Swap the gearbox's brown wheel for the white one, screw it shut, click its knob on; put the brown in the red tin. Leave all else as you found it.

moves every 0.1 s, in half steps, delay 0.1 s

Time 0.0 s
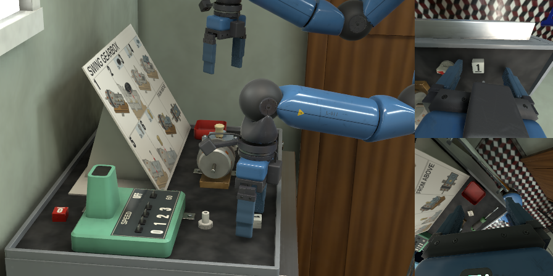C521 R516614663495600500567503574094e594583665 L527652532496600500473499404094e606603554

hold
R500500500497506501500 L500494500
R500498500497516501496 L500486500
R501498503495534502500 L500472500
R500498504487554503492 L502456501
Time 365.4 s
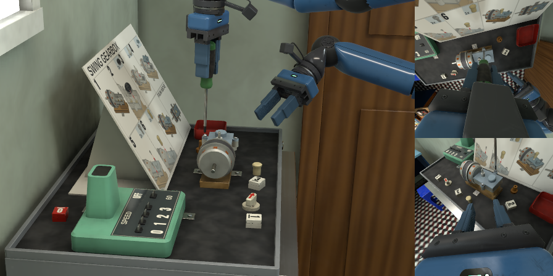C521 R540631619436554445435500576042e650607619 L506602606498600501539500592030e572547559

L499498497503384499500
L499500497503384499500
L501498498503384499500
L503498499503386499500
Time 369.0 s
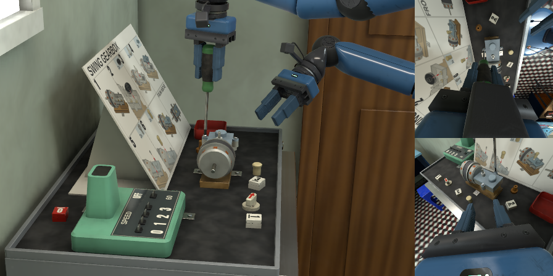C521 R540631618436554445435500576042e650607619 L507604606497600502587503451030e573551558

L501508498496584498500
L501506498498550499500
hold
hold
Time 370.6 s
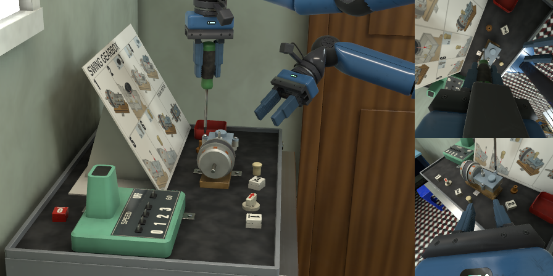C521 R540631619436554445435500576042e650607619 L507603606498600501599502517030e573549558

L501498498501386498500
L498498499503386499500
L498500499503384499500
L501498498503384499500
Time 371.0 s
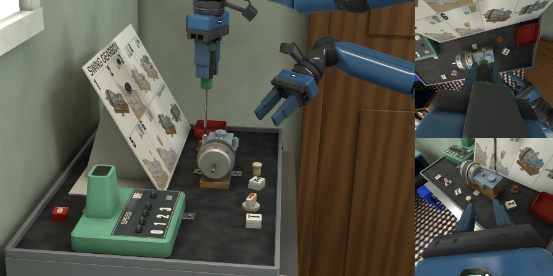C521 R540631619436554445435500576042e650607619 L506603606498600501539500592030e572547559

L501498498503384499500
L501500498503384499500
L500498500503386499500
L500498500503386499500
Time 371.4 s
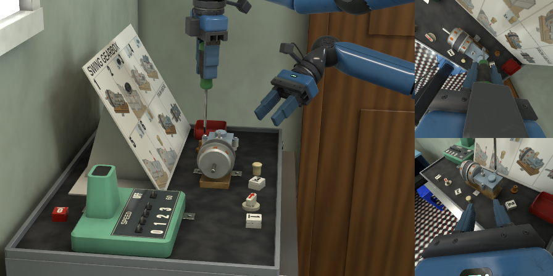C521 R540631619436554445435500576042e650607619 L506603606498600501453498588030e572548558

L501498498503384499500
L501500498503384499500
L501500498503386499500
L503498499503384499500
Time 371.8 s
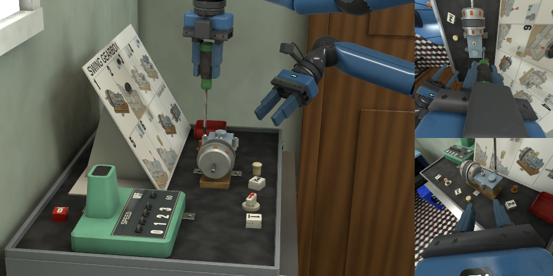C521 R540631619436554445435500576042e650607619 L506603606498600501402498518030e572548558

L503498499501386498500
L502500501501400498500
L500502500503420499500
L503508499502454501500
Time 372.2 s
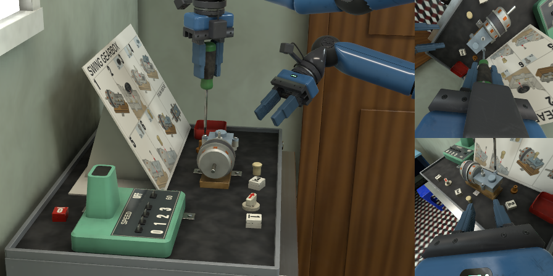C521 R540631619436554445435500576042e650607619 L506603606498600501419499442030e572548558

L504512497500488500500
L503510499500518500500
L504510497498544499500
L503512499498572499500
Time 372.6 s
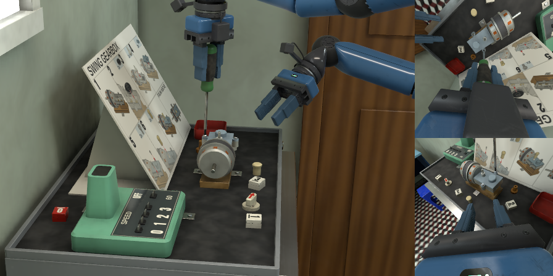C521 R540631618436554445435500576042e650607619 L507604605498600501423499436030e573550558

L501512498496596498500
L501512498496610500500
L501512498497616501500
L501512498498618499500
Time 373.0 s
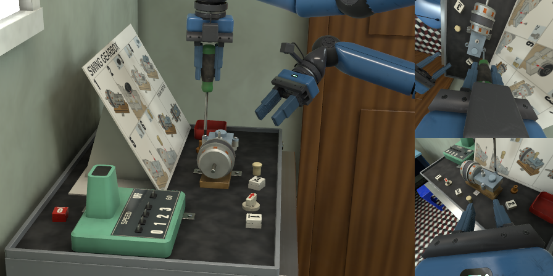C521 R540631618436554445435500576042e650607619 L507604605497600501400497509030e573550558

L501512498496616498500
R497500501 L503512499496618500500
L503512499496618500500
L503512499496618498500
